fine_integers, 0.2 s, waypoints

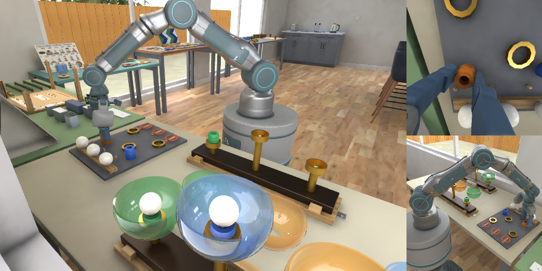R 670 -150 43, 1 0 -100, -3 100 0, 36. Base. Camera 737 805 484, -43 -79 -44, -88 47 1
67041,-14959,4284,-471,31291,53,3646,0,0,0

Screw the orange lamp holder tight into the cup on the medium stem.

67009,-14909,4492,-542,31302,63,2739,0,1,-1
